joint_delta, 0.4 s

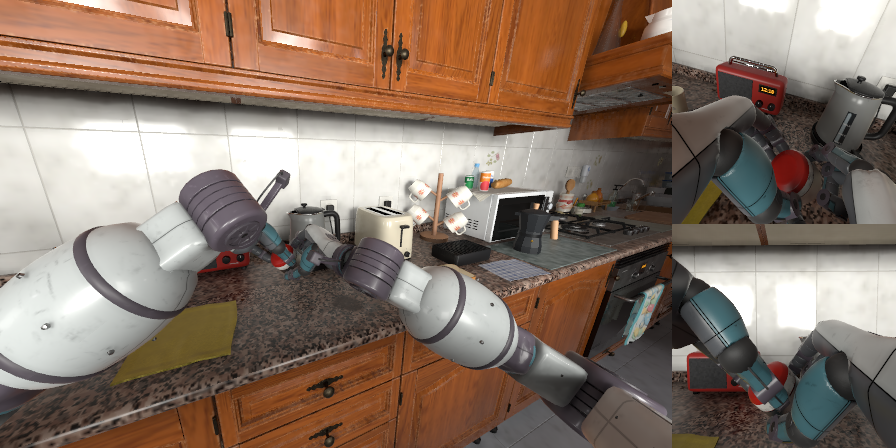R joints 84 49 -36 129 21 -63 82, 781 -127 153, 60 50 -63, 79 -26 55, 35, tips 21 21 153, 21 96 154, 8 56 79. L joints 109 21 -53 115 35 -99 110, 770 -96 177, 33 -58 -75, -88 -48 -1, 52, tips 21 -20 153, 30 -95 155, 6 -91 154. Torso joints 290. Camera 262 -35 388, 89 -36 -26, -38 -93 0

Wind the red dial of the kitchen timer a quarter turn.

R500500500500500500500485t503531493i504469493m500500500 L492542484524484613392485t502477496i500517497m500505499
